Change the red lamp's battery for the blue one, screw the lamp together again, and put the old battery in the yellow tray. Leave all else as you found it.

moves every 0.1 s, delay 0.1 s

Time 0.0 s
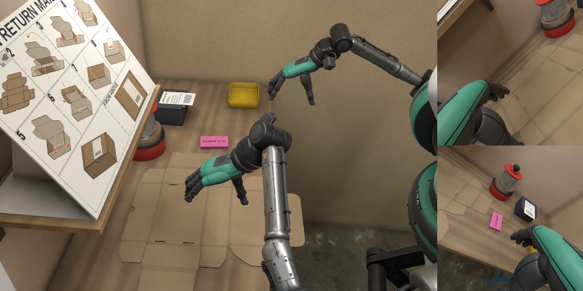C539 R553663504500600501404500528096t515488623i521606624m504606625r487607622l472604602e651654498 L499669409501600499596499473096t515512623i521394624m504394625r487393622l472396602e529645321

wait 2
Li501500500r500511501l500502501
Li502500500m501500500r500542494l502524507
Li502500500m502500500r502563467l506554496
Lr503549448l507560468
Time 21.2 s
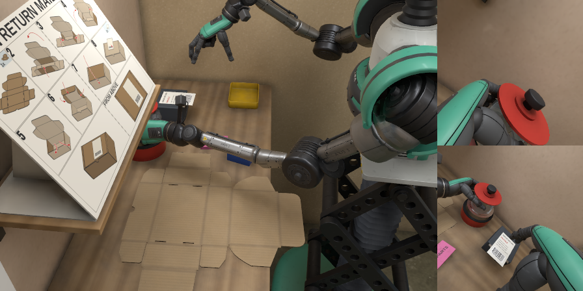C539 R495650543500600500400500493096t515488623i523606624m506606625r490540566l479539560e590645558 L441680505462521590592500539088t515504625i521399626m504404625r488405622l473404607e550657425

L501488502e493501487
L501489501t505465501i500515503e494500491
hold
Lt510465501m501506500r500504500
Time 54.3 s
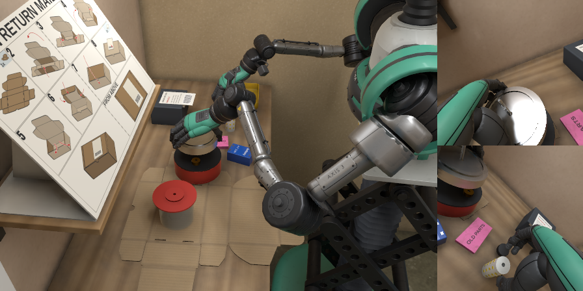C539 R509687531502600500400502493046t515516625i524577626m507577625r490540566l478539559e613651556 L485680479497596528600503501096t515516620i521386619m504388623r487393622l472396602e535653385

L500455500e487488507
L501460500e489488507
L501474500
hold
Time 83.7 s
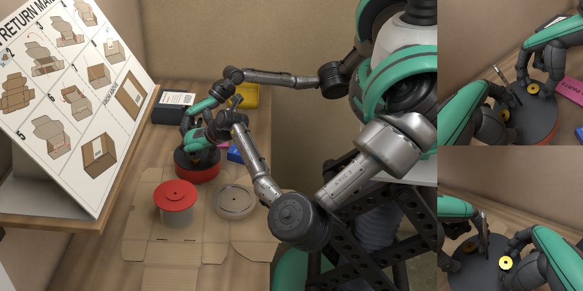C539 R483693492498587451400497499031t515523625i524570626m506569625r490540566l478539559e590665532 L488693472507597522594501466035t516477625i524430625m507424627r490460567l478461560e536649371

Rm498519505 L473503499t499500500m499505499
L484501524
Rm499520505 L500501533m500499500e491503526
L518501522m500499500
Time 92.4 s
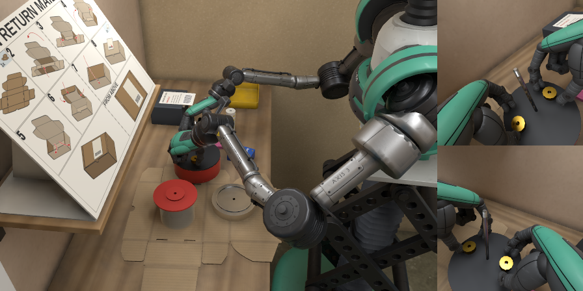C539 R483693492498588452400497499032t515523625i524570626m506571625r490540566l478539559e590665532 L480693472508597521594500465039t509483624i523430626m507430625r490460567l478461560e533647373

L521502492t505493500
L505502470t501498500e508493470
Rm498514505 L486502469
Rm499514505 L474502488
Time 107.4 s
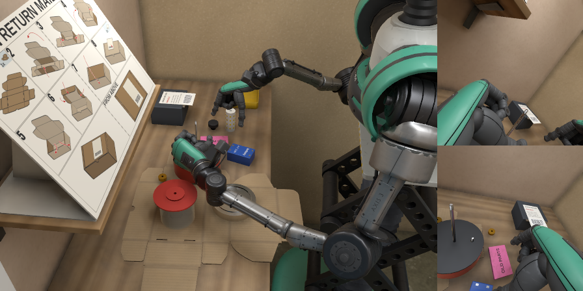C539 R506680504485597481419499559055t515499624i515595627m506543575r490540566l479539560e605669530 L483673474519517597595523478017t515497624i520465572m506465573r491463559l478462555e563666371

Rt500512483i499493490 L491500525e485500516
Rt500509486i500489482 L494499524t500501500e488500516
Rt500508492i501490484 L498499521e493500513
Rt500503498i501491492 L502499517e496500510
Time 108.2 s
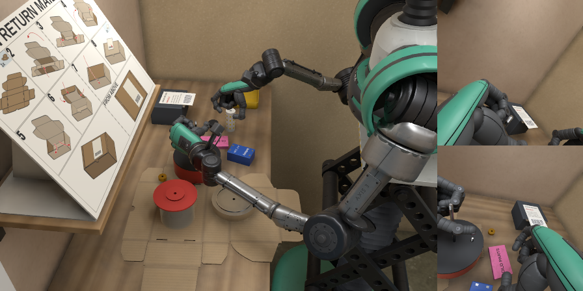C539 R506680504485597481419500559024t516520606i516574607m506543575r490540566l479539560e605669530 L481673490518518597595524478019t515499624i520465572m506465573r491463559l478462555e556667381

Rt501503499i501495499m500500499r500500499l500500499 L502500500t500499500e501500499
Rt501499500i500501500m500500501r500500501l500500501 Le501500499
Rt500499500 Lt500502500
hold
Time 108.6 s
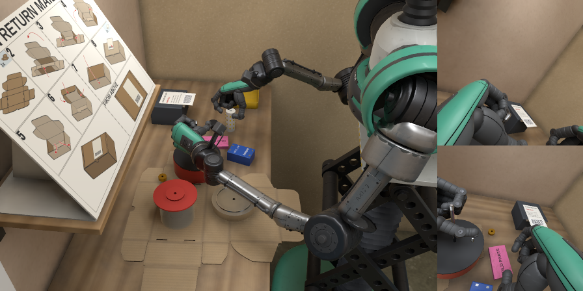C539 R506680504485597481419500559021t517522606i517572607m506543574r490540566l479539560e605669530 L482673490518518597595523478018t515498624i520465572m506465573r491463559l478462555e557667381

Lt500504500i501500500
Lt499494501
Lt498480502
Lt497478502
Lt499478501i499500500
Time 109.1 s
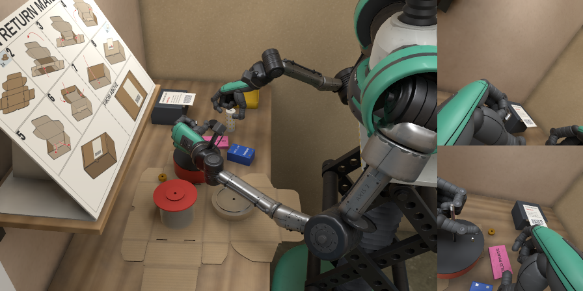C539 R506680504485597481419500559022t517521606i517573607m506544574r490540567l479539560e605669530 L482673490518518597595523478008t513488626i521465572m506465573r491463559l478462555e557667381

Lt502479499i498500501
Lt503479498
Lt504479497i498501500
Lt504480496i499503500
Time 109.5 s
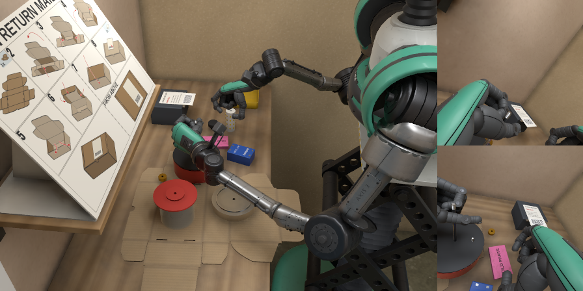C539 R506680504485597481419500559022t517521606i517573607m506544574r490540567l479539560e605669530 L482673490518517597595523478000t514470627i519463573m506464573r491463559l478462555e557667381

Lt504480496i500504499
Lt504480495i501505498
hold
Li500504499
hold
L499497500
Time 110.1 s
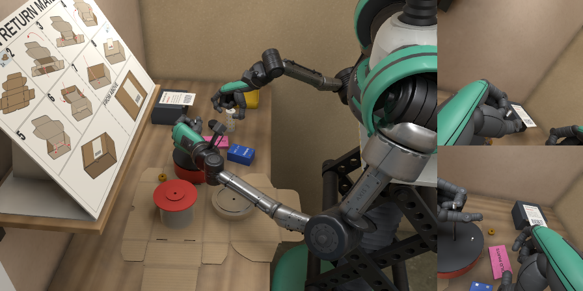C539 R506680504485597481419500559022t517521606i517573607m506544574r490540567l479539560e605669530 L482673490518517597595523478000t518466626i520462572m506464573r491463559l478462555e557667381

L500495500
L500493500
L500493500
L500492500
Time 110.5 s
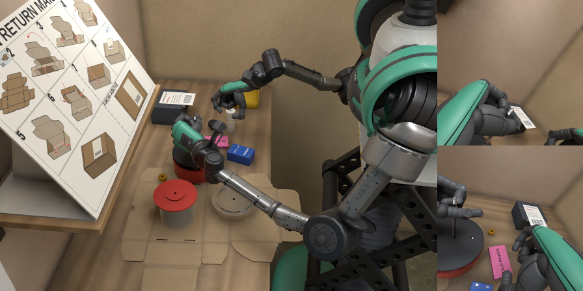C539 R506680504485597481419500559022t517521606i517573607m506544574r490540567l479539560e605669530 L482671490518517597595523478000t518463626i520462572m506464573r491463559l478462555e556666380

L500491500
L500492500t495485495i500503500m500500499
L500493500t492483494
L501496500t492482493m500501498
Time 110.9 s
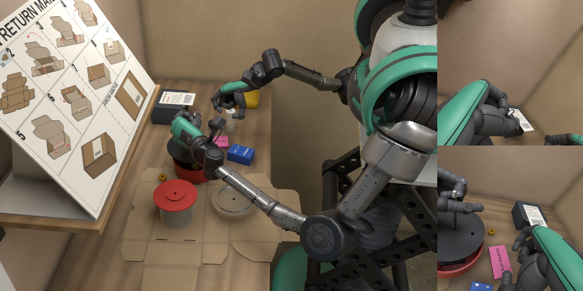C539 R506680504485597481419500559022t517521606i517573607m506544574r490540567l479539560e605669530 L482668490518518597595523478000t515461625i521462572m505464572r491463559l478462555e554665378

Lt493482494m500502499
Lt495482494m501504499
Lt499481494i499503500m501504498
hold
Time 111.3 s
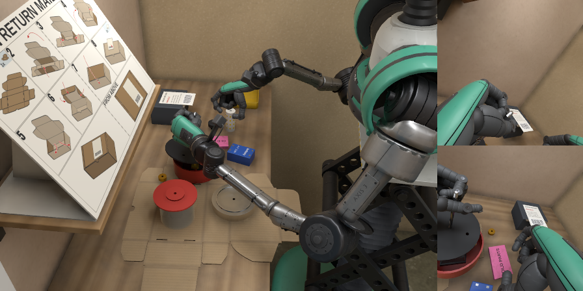C539 R506680504485597481419500559022t517521606i517573607m506544574r490540567l479539560e605669530 L482667490518518597595523478000t508462625i520462572m506463571r491463559l478462555e553664378

R496501495501497500500 L500494496500499500500
R490503489503493499500 L500486491500498500500
R483505482505488498500 L499483478500497501500
R477506476506485498500 L499485464500496500500e505488466
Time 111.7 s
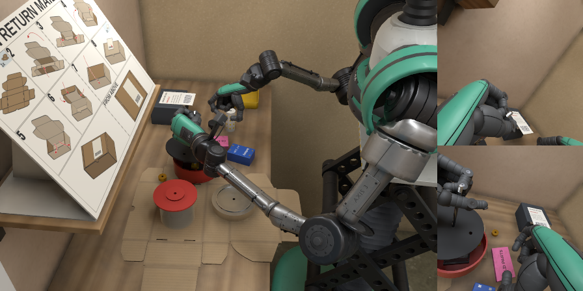C539 R503681502488598483416499554022t517521606i517573607m506544574r490540567l479539560e602669530 L482664488516518597595523480000t509462625i520462572m506463571r491463559l478462555e553663375

R474507472506483498500 L499488453500496500500e513490464
R473507471507483498500 L500490450500496500500e520493467
R473508471507483498500 L499493449500496500500e525496473
R474509473507483499500 L499494449501497500500e526496477
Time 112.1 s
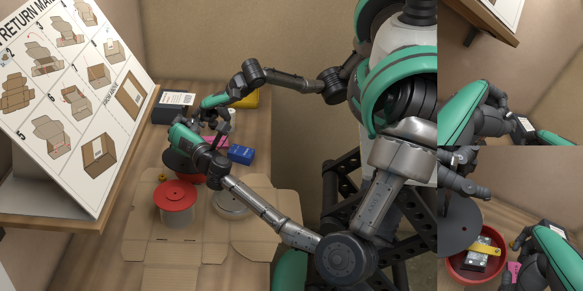C539 R492684491495599490405498532022t517521606i517573607m506544574r490540567l479539560e590667527 L481659469510518598596523486000t509462625i520462572m506463571r491463559l478462555e557659361

R478512476506484499500 L499495448501497501500e527496480
R482515480506485498500 L499496448500497501500
R489517487505488499500 L498495448500496500500
R495518494503492500500 L498495449500496500500
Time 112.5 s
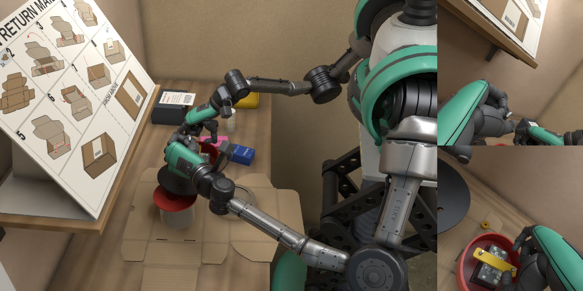C539 R484690482500600498401500510022t517521606i517573607m506544574r490540567l479539560e580664524 L479657448505518598597524491000t509462625i520462572m506463571r491463559l478462555e567657351

R499513499501496500500 L499496455501497500500
R500506500 L500496464501498500500
L499498478500498500500
L499499491500499500500
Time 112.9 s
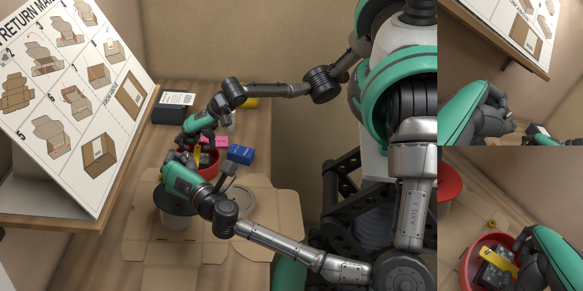C539 R483694481500600500400500505022t517521606i517573607m506544574r490540567l479539560e579664523 L478656431501517599597524495000t509462625i520462572m506463571r491463559l478462555e576655346

hold
hold
R500510501t500504500i500496500
R500520501
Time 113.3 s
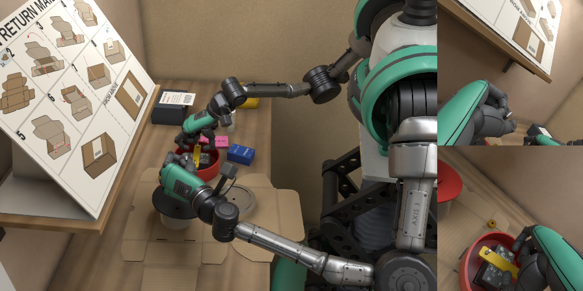C539 R483694481500600500400500505022t517521606i517573607m506544574r490540567l479539560e579664523 L478656430500517599597524495000t509462625i520462572m506463571r491463559l478462555e577655346

R500521501t501504500i501496500
R500515500i501496500
R500508500t500502500i500496500
R500503500t500502500i500496500
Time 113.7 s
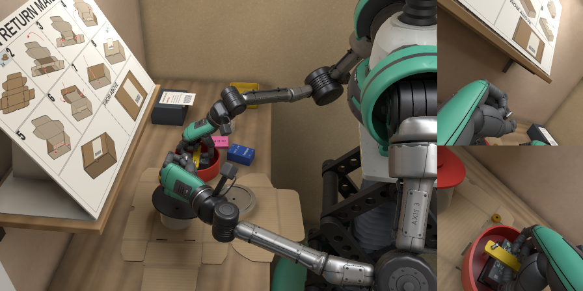C539 R483702482500600500400500505015t517526606i518567607m506544574r490540567l479539560e581665523 L478656430500517599597524495000t509462625i520462572m506463571r491463559l478462555e577655346

Rt500503501i500496501
Rt500503501i500496501
Rt500503501i500496501
Rt501503500i501495500
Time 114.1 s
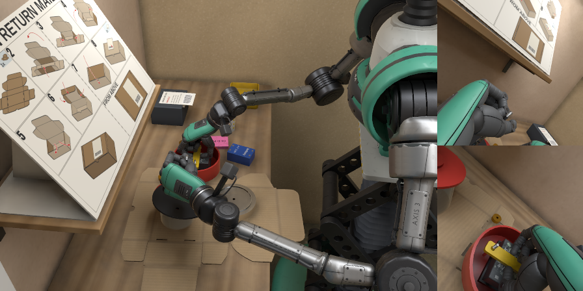C539 R483702482499600500400499505009t517529607i518563608m506543574r490540567l479539560e581665523 L478656430500517599597524495000t509462625i520462572m506463571r491463559l478462555e577655346

Rt501500500i500499500
Rt500501499i500498499m500500499r500500499l500500499
Rt500504498i500497498m500500497r500500497l501500497
R501500501
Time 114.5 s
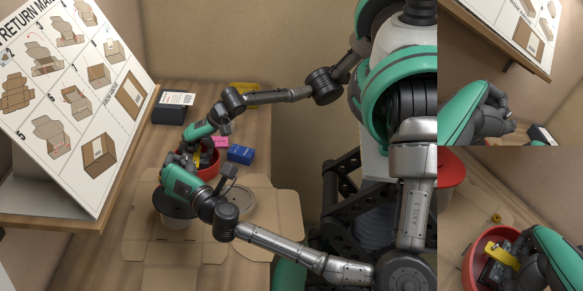C539 R482702482499600500400499505008t517530606i518561607m506543573r490540566l478539559e581665523 L478656430500517599597524495000t509462625i520462572m506463571r491463559l478462555e577655346

R501495501i501495499m500500497r500500497l501501497
R500488501m500500497r500500497l501500497
R500478500e493495504
R500474500i501494497m500500497r500500497l500500498
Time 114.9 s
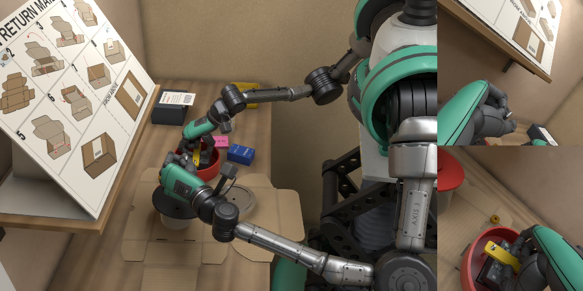C539 R483699482500600500400500505007t517531606i518562608m506544569r490540562l479539555e580665523 L478656430500517599597524495000t509462625i520462572m506463571r491463559l478462555e577655346

R500481500
Ri501495497m500500497r500500497l500500498
hold
Rt500503498m500500497r500501498l500501498
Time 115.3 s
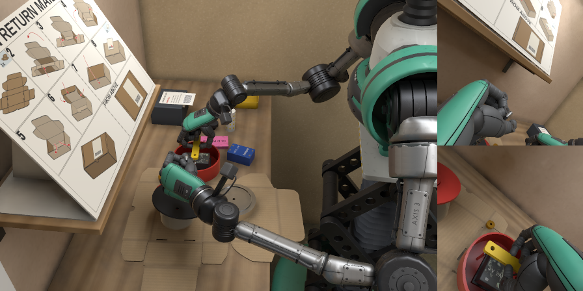C539 R483693482500600500400500505007t517531606i518562608m506544566r491540559l479539553e578663524 L478656430500517599597524495000t509462625i520462572m506463571r491463559l478462555e577655346

R499500502
R492499511500497500500
R483499523500494500500m500501499r499501499l500501499
R475504536500492501500
R470509543500491501500
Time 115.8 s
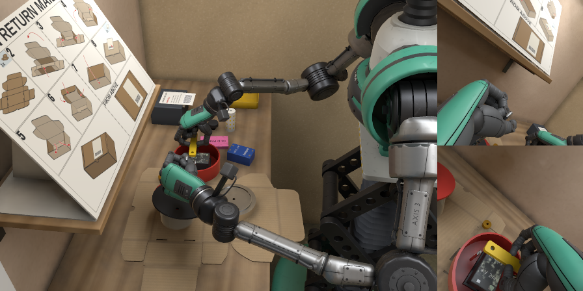C539 R479693486500600500400500501007t518531606i518562608m506544563r490541557l479541552e577662526 L478656430500517599597524495000t509462625i520462572m506463571r491463559l478462555e577655346

R468515546500490501500r500501499l500501500
R467518545500490501500
R469523543500490501500
R472525538500490501500
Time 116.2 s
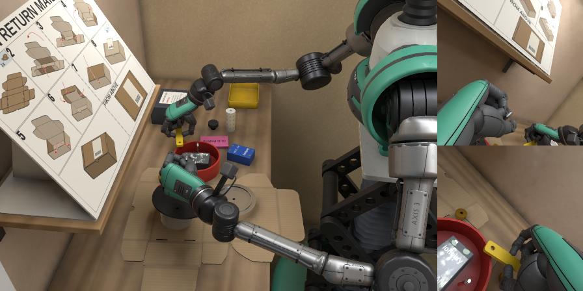C539 R467698504499600500401499487007t518531606i518562608m506545563r490542556l478542551e572656532 L478656430500517599597524495000t509462625i520462572m506463571r491463559l478462555e577655346

R479527529500491501500
R486526520500492502500
R494523510
R498518503
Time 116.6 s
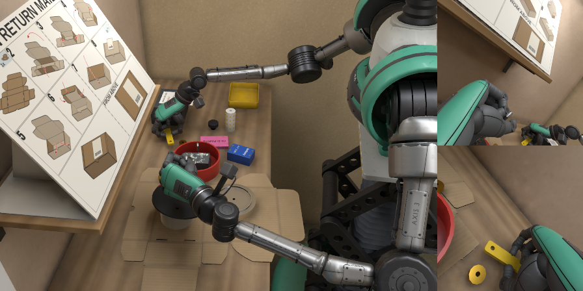C539 R458709517498600499403498474007t518531606i518562608m506545563r490542556l478542551e565651531 L478656430500517599597524495000t509462625i520462572m506463571r491463559l478462555e577655346

R500510500
hold
hold
hold
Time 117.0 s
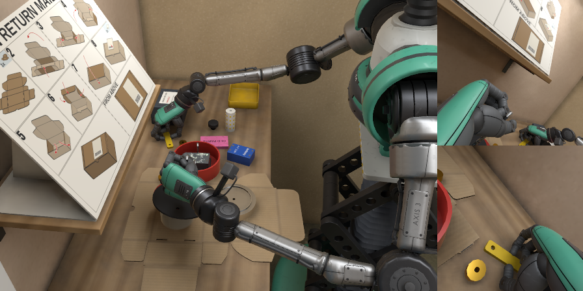C539 R457712518497600499404497473007t518531606i518562608m506545563r490542556l478542551e564650530 L478656430500517599597524495000t509462625i520462572m506463571r491463559l478462555e577655346

R501504500t500501500i500497499
Rt500501500i500499500
R501503500t500499500i500501500
Rt500498500i500502500
Rt500497501i500503500
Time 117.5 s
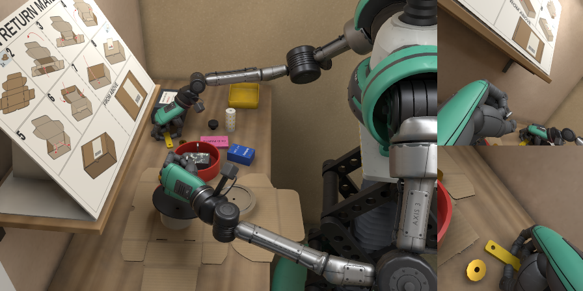C539 R457712518497600499404497473008t518531606i518563607m506545563r490542556l478542551e564650530 L478656430500517599597524495000t509462625i520462572m506463571r491463559l478462555e577655346

R501501500t500496501i500503500
R502497500t499489502i499510500m500499504r500500503l501498502
R501492500t498486501i498512500m500500506r500499504l500499503
R501486499t498489500i498507500m500500506r500497504l501498505
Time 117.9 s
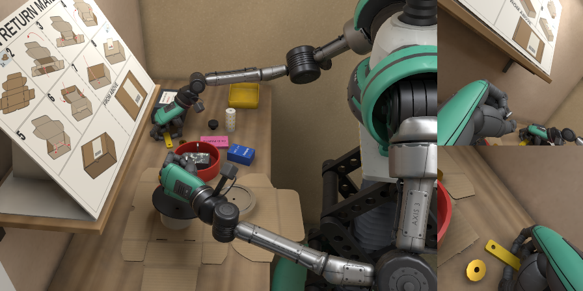C539 R458712518497600500404497473015t517526606i518568607m506544564r490542557l478542552e564651530 L478656430500517599597524495000t509462625i520462572m506463571r491463559l478462555e577655346

R500483499t499498500m500500506r500499505l500499504
R501488500m500499505r500500504
Rr500501503l500500502
Rt501501500m500500502r500500502
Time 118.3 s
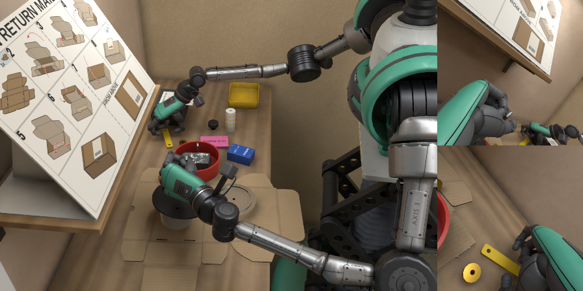C539 R458707518497600500404497473026t516518607i516575607m506543572r490540563l478540557e565650532 L478656430500517599597524495000t509462625i520462572m506463571r491463559l478462555e577655346

Rr500500502l500500502
R501498498t500497500i500503500
R506493491500502500500t499492507i499509508l501500501
R512488483500504499500t499488514i499514517
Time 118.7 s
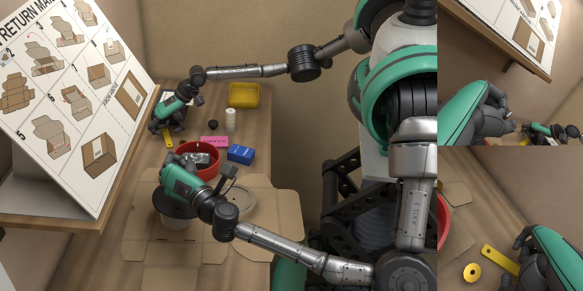C539 R458706517497600499404497474028t516517607i516577608m506543574r490541566l478540559e565650532 L478656430500517599597524495000t509462625i520462572m506463571r491463559l478462555e577655346

R519481474500506499500t499485515i499515515l501499501
R522474469500507499500t500485510i500510508
R524470466500507499500t502490504i500507502
R524469466500507499500t500495501
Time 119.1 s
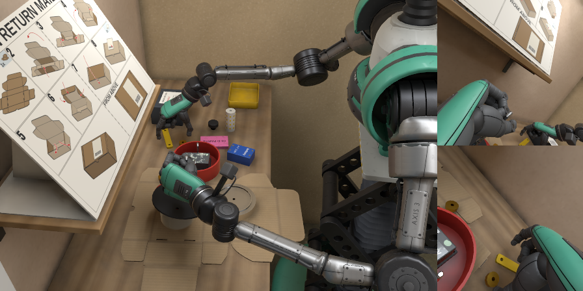C539 R465698506498600500402498482057t516498624i515595625m506543574r490541566l479539560e571654533 L478656430500517599597524495000t509462625i520462572m506463571r491463559l478462555e577655346

R525470466500508499500
R525472465500508499500
R525478465500508499500
R524485466500507499500
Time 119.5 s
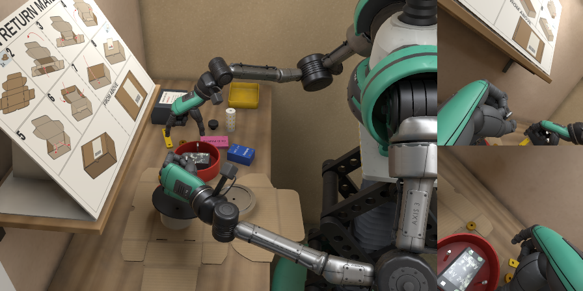C539 R475686492498600500400498493061t515495625i515598625m506543574r490541566l479539560e574658531 L478656430500517599597524495000t509462625i520462572m506463571r491463559l478462555e577655346

R520499473500507499500
R514512480500506499500e505507491
R508523489500505499500e506506494
R503525495500503500500
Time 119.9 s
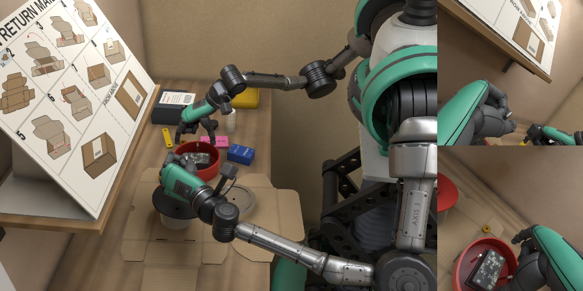C539 R482687482499600500400499503061t515495625i515598625m506543574r490541566l479539560e576661526 L478656430500517599597524495000t509462625i520462572m506463571r491463559l478462555e577655346

R500517499500502500500
R500507500
hold
hold
R500510500t500504500i500495500
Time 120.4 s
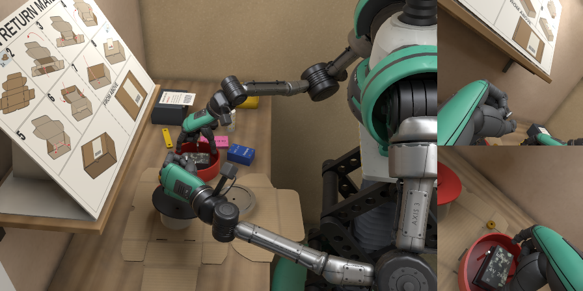C539 R483693481500600500400500506061t515495625i515598625m506543574r490541566l479539560e578663525 L478656430500517599597524495000t509462625i520462572m506463571r491463559l478462555e577655346

R500520500
R501522500t500504500i500495500
R501515500t499504500i500495498
R500508500i500495496
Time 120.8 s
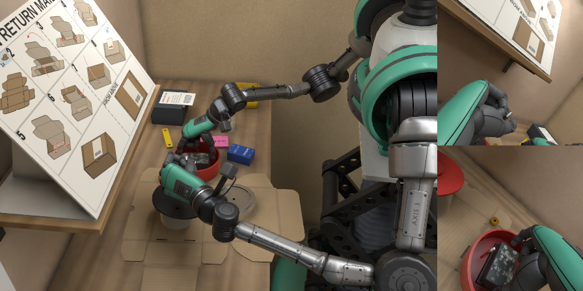C539 R483699481500600501400500506054t515499625i515593625m506543574r490541566l479539560e579663524 L478656430500517599597524495000t509462625i520462572m506463571r491463559l478462555e577655346

Rt500503499i500495494
Rt500503498i500500501
Rt500504500i500495502m500500499l500500499
Rt500509502i501488502m500500497r500500497l500500498
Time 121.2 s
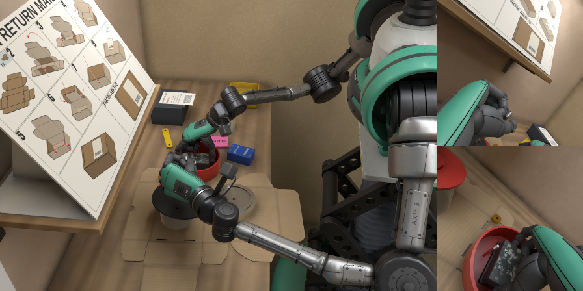C539 R483701481500600501400500506050t515502624i515590621m506543574r490541566l479539560e579664524 L478656430500517599597524495000t509462625i520462572m506463571r491463559l478462555e577655346

Rt501514502i502484500l501500497
Rm500500497r500500497
R501499500t501516500i501485496m500500497r500500497l501500497
R501494500m500500497r500500497
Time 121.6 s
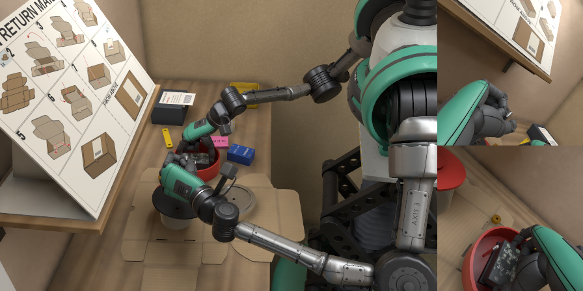C539 R482701481500600501400500506048t515503625i516587624m506544571r490540563l479539557e579664524 L478656430500517599597524495000t509462625i520462572m506463571r491463559l478462555e577655346

R501488500m500500497r500500497l500500498
R500477500i501486498m500500497r500500497l500500498
R500469500
R500464500m500500497r500501498l500501498
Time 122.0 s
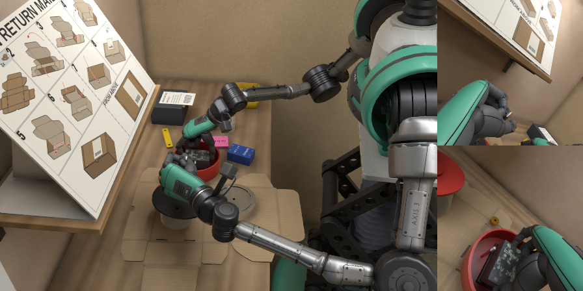C539 R483697481500600501400500506048t515502625i515587621m506544567r490540559l479539554e579663525 L478656430500517599597524495000t509462625i520462572m506463571r491463559l478462555e577655346

R500468500
R500479500
Rt500515500m500501498r499501499l500501499
hold
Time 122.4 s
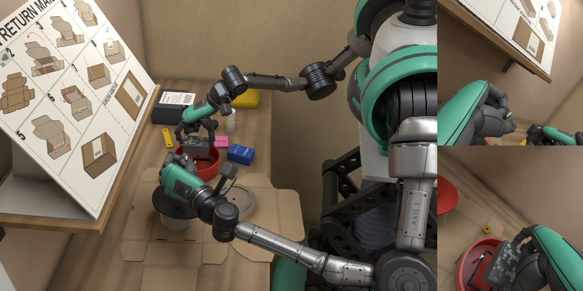C539 R483685481499600501400499506048t515502625i515587621m506544564r491541558l479540552e576661525 L478656430500517599597524495000t509462625i520462572m506463571r491463559l478462555e577655346

hold
R505496512499504500500r500501499l500501499
R511494527499509500500
R518493543500513500500e519501523
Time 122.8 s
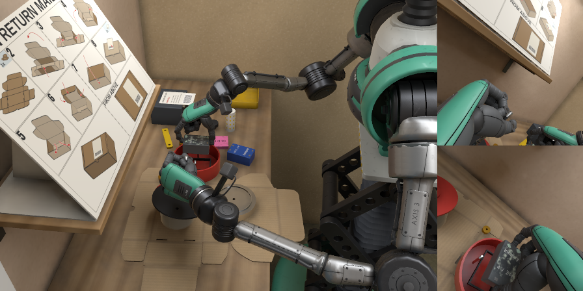C539 R483684482500600500400500507048t515502625i515587621m506545563r490542557l478541551e576662525 L478656430500517599597524495000t509462625i520462572m506463571r491463559l478462555e577655346

R522492552500516500500
R524492559500518500500
R524494561500519499500
R525496562500519499500
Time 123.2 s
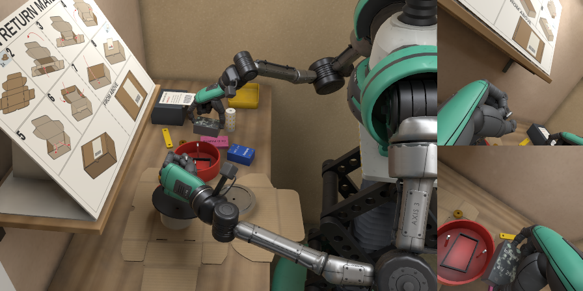C539 R492681502499600500404499529048t515502625i515587621m506545563r490542556l478542551e586662535 L478656430500517599597524495000t509462625i520462572m506463571r491463559l478462555e577655346

R525497562500518499500
R525499563501518499500
R525502563501518499500e532491522
R525505563501518500500
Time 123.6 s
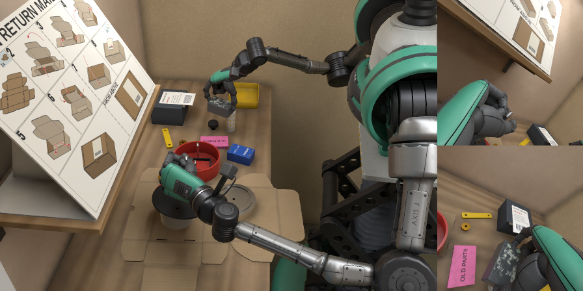C539 R502680528500600500415500552048t515502625i515587621m506545563r490542556l478542551e599661544 L478656430500517599597524495000t509462625i520462572m506463571r491463559l478462555e577655346

R525506562500518500500
R525509561500518499500
R524512561501518499500
R523516558501518500500
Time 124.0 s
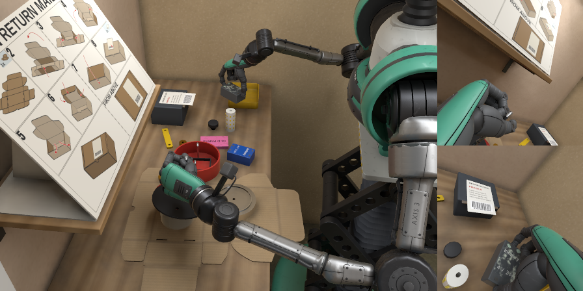C539 R513683553500600499431500572048t515502625i515587621m506545563r490542556l478542551e612657550 L478656430500517599597524495000t509462625i520462572m506463571r491463559l478462555e577655346

R522519554500518500500
R518519543500515500500
R513516532501511500500
R506509517501506500500e503498501
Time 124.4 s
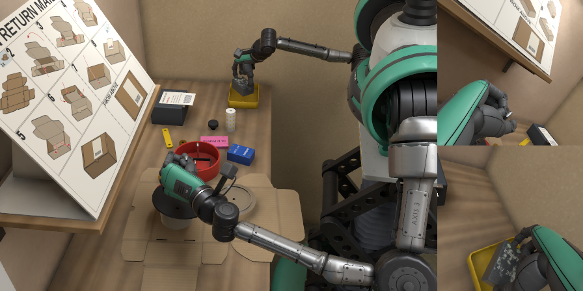C539 R523691575500600499450501587048t515502625i515587621m506545563r490542556l478542551e620656550 L478656430500517599597524495000t509462625i520462572m506463571r491463559l478462555e577655346

R502502505
hold
hold
hold
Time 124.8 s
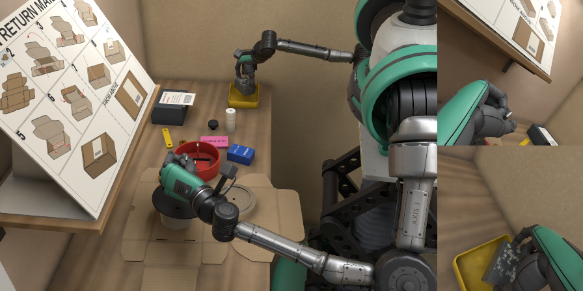C539 R525693579499600500455500589048t515502625i515587621m506545563r490542556l478542551e621655551 L478656430500517599597524495000t509462625i520462572m506463571r491463559l478462555e577655346

hold
R499512501
R498524503
R498526503
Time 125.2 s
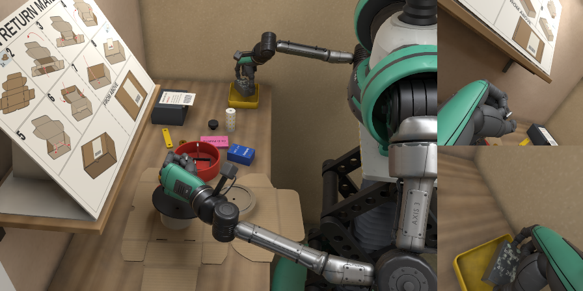C539 R524696579500600500455500589048t515502625i515587621m506545563r490542556l478542551e621656550 L478656430500517599597524495000t509462625i520462572m506463571r491463559l478462555e577655346

R498517502
R499508500
R501503500
hold
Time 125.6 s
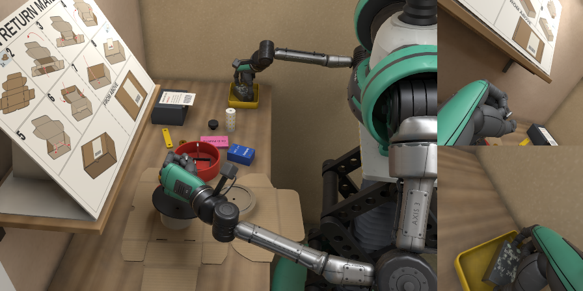C539 R523702580499600500455500589049t514502624i515587621m506545563r490542556l478542551e620657548 L478656430500517599597524495000t509462625i520462572m506463571r491463559l478462555e577654346

hold
Rt501512500i501490499
Rt500504500i500497500
R501502499t500500501i500500501
R501501499t500499501i500501503
